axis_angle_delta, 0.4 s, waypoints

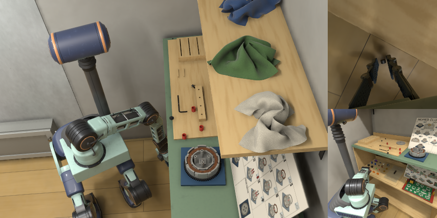R -87 415 38, 5 12 -99, 94 32 8, 25. Base. Camera 1091 17 2109, -60 21 -77, 43 90 -9

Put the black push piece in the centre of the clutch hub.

position: 0.2 0.1 -1.5; rotation: 0.19 0.06 -0.98 0.8; gripper: 2.4
base: 0.0 0.0 0.0
